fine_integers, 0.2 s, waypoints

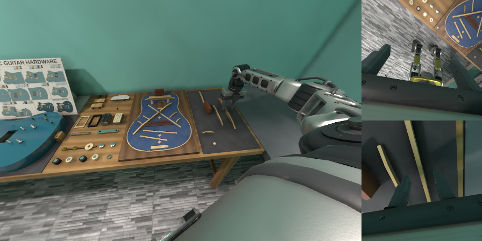R 431 -552 38, 0 1 -100, -44 -90 0, 43. L 458 159 497, 0 0 -100, 0 -100 0, 110. Base. Head -31 46. Camera 109 -41 492, 59 -35 -72, -51 -86 0
43092,-55159,3772,-30569,7035,34,4282,45837,15894,49654,31416,1,11,11000,0,0,0,-5389,8097

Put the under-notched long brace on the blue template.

43092,-55160,3472,-30599,6901,35,1882,45826,15892,49659,31415,0,11,11000,-3,0,0,-5372,8077
